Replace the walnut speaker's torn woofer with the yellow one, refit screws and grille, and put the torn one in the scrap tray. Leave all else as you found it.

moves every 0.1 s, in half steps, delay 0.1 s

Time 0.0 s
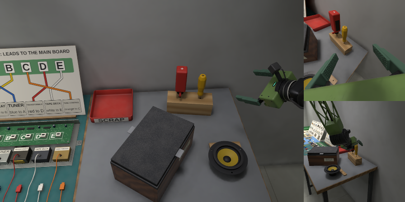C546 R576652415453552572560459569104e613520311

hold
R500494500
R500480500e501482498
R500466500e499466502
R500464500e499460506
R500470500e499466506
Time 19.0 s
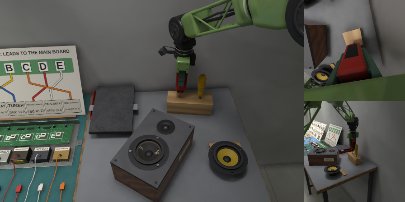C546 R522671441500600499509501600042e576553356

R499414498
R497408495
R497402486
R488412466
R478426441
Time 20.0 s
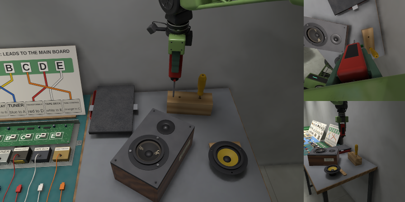C546 R512636415500600500509500600042e580534332

R463498401
R462500404
R462502404
R465504405
R467512413
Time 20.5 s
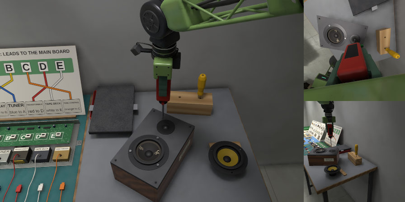C546 R502636388500600500509500600042e578527315

R480526447
R494536481
R499526498
hold
hold
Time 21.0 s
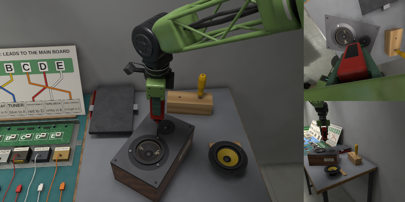C546 R498643378500600500509500600042e575526311

hold
R499506503501500497500
R499512503
R499514503499500498500
R501510502
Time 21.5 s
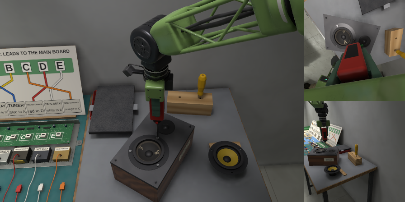C546 R498645378501600500509500600042e574527311

R498510501
R500512500
R501514502502500499500
hold
hold
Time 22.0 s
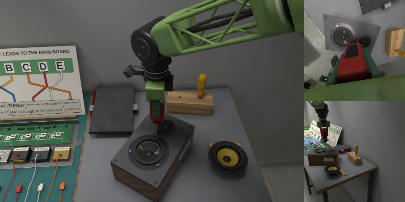C546 R498646378501600499509500600042e573527312

hold
hold
hold
hold
hold
